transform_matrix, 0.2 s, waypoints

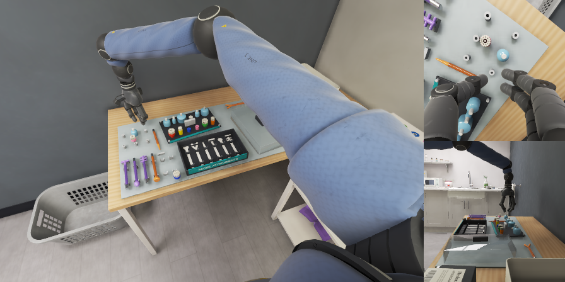R 968 5 100, 0 0 -100, 91 42 0, 24, tips 0 -24 177, 15 22 178, -15 23 178. Camera 133 -33 751, 63 -26 -73, -38 -93 0
matrix: -0.424 0.906 -0.001 0.968 0.905 0.424 0.005 0.005 0.005 0.001 -1.000 0.100; gripper: 0.024; thumb: 0.000 -0.024 0.177; index: 0.015 0.022 0.178; middle: -0.015 0.023 0.178

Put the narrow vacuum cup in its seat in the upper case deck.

matrix: -0.417 0.909 0.006 0.967 0.909 0.417 0.003 0.042 0.001 0.007 -1.000 0.087
